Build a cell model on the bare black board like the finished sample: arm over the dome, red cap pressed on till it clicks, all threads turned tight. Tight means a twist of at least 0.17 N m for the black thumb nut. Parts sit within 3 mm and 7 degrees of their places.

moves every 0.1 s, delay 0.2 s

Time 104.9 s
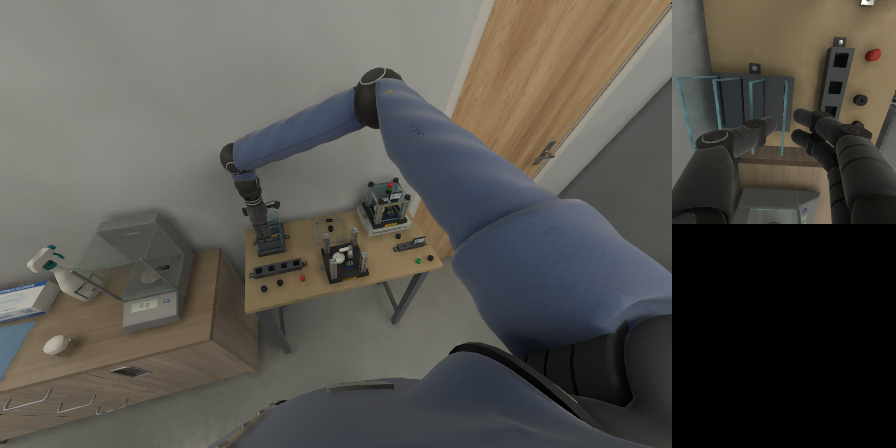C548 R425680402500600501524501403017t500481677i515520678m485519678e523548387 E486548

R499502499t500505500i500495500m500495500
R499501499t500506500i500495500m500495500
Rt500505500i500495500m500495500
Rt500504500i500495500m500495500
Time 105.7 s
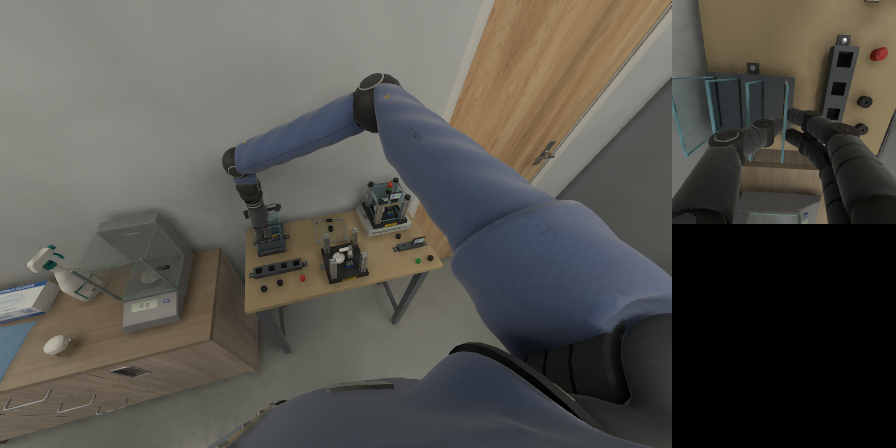C548 R425682402500600501524501403000t500489677i515511678m485511679e523549387 E486548

R500476498i500486494
R505466496m500486494
R513464493
R524461491499500500500
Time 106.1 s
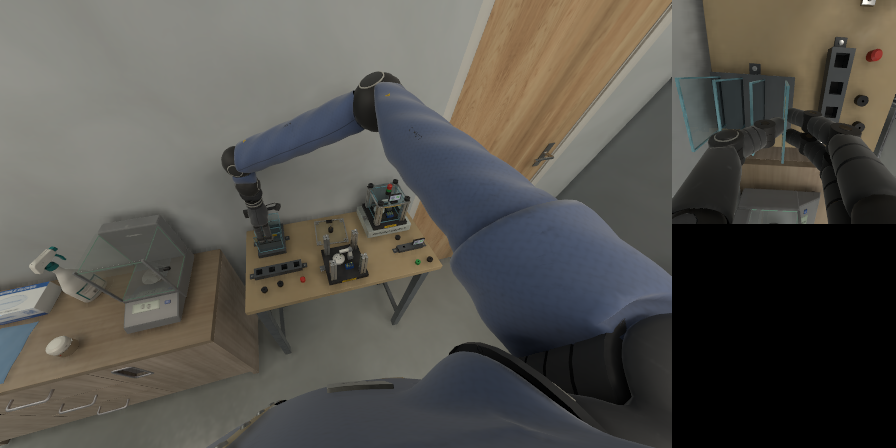C548 R426678401500600501524501403000t500491676i515511677m485511678e525545387 E486548

R534463488
R542467485498500500500e544477502
R543470485498499501500
R545472484
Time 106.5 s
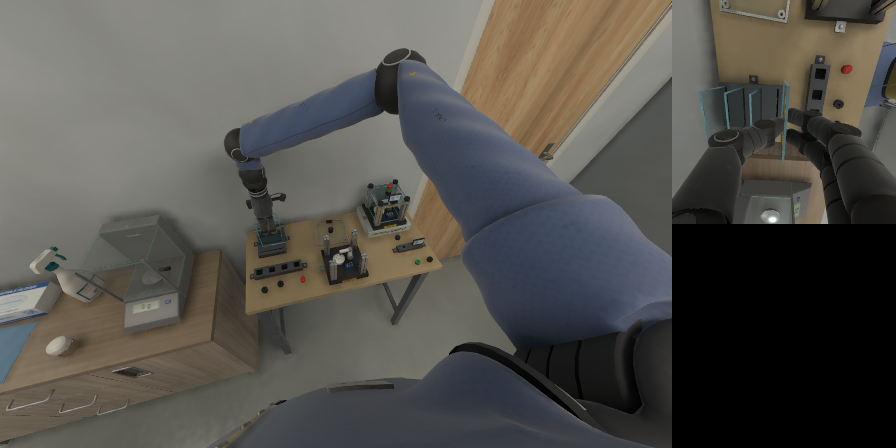C548 R437663397499600501524501403000t500491676i515511677m485511678e541534388 E486548

R546472483498500500500
R546476482497500500500
R547477482
R548478482498500500500e553487492
